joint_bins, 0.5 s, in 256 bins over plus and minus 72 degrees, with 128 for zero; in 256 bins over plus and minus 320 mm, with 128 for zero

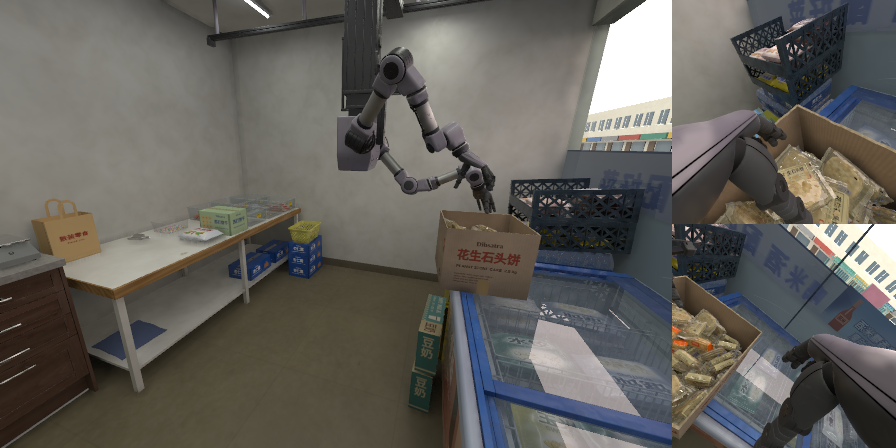R joints -30 146 128 36 -22 114, 516 -282 505, 0 0 -100, 100 0 0, 96, tips 15 -12 123, 26 105 124, 5 106 125, -16 106 122, -40 102 103. L joints 38 -16 77 144 87 -107, 676 88 338, 28 -24 -93, -41 -90 10, 96, tips 15 9 124, 26 -102 126, 5 -102 126, -16 -103 122, -39 -98 105. Torso joints 710. Base. Camera 315 -1459 651, -28 92 -27, 96 29 1

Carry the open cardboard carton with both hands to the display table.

128 128 128 128 128 128 255 128 128 128 128 128 128 128 128 128 128 128 128 128 128 128 120 135 149 125 145 145 255 128 128 128 128 128 128 128 128 128 128 128 128 128 128 128 128 128 128 128
